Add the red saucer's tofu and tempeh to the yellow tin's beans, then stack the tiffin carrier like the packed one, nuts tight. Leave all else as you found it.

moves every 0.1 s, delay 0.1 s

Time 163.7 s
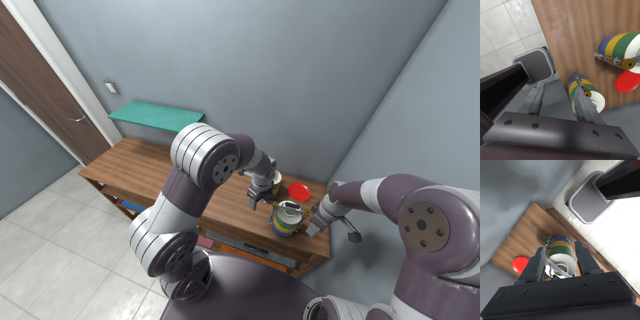C546 R566653309500600500418500443056e555543265 L515652336500600500576500565057e482546299

hold
hold
hold
hold
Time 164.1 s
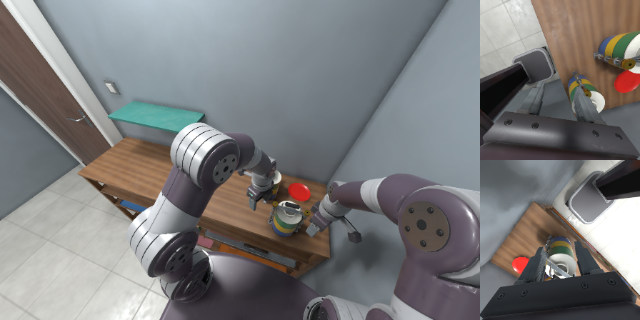C546 R566653309500600500418500443056e555543265 L515653336500600500576500565057e482546299

hold
hold
hold
hold
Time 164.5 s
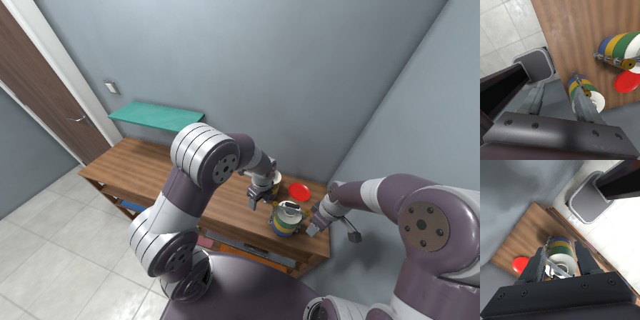C546 R566653309500600500418500443056e555543265 L515652336500600500576500565057e482546299

done
